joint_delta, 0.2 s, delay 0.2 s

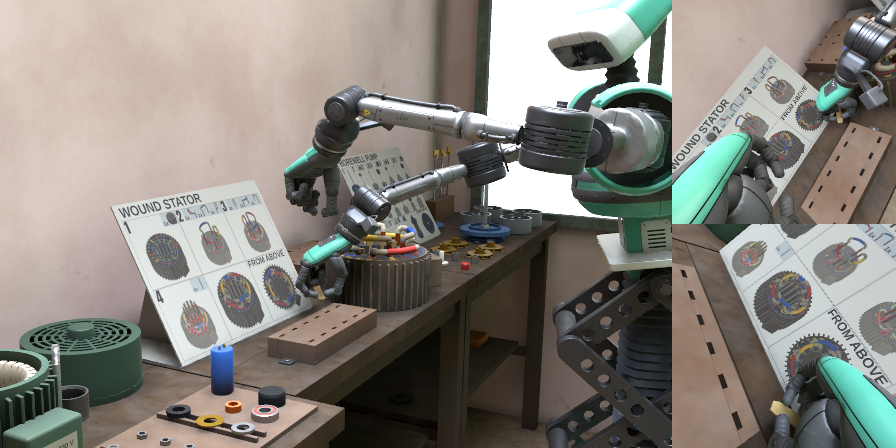R joints 80 -4 -88 50 46 -53 47, 629 129 789, 0 0 -100, 94 33 0, 3, tips 18 33 106, 19 59 108, 6 44 65, -10 42 58, -22 41 52. L joints 105 66 -89 82 107 -66 -27, 584 338 995, -3 3 -100, -75 66 4, 9, tips 17 -30 106, 18 -65 108, 6 -43 74, -10 -40 66, -21 -39 59. Torso joints 221. Base. Camera 260 1711 1250, 21 -96 -18, -98 -21 1

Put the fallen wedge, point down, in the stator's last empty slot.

R505503504507503493498497t500503498i501496498m500500500r500500500l501500500 L500500500500500500500501t500500500i500500500m500500500r501500500l501500500
